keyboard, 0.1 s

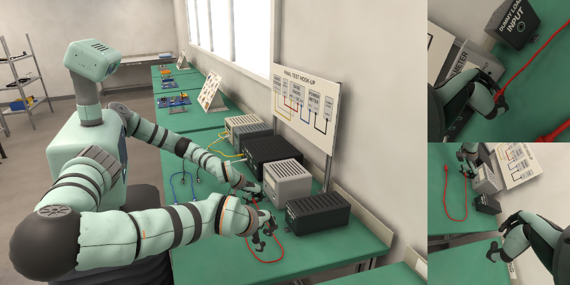R 98 502 507, 33 94 -3, 59 -18 78, 15, tips 14 20 90, 14 59 91, 5 36 62. L 113 671 879, 6 99 16, -98 9 -20, 2, tips 15 -28 90, 15 -48 91, 5 -36 54. Base. Camera 1553, -3 42 91, 100 7 0

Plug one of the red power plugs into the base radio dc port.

L> a1 r6 w3 k2 e2 l3 x2 thumb 0 -1 -1 index 0 1 -1
